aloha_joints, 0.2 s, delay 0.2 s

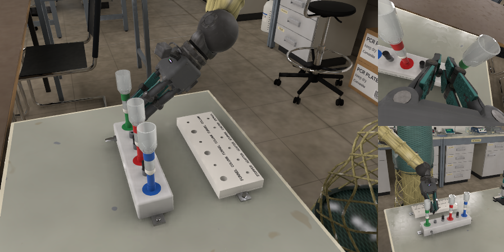R joints 119 10 44 101 48 40 107, 880 83 123, 74 17 -65, 23 -97 1, 12. Torso joints 544. Camera 843 707 497, -9 -82 -57, -99 11 1
[2.083, 0.182, 0.761, 1.756, 0.833, 0.705, 1.875, 0.11, 0.544]

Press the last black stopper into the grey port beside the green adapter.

[2.048, 0.159, 0.751, 1.691, 0.822, 0.677, 1.870, 0.00, 0.545]
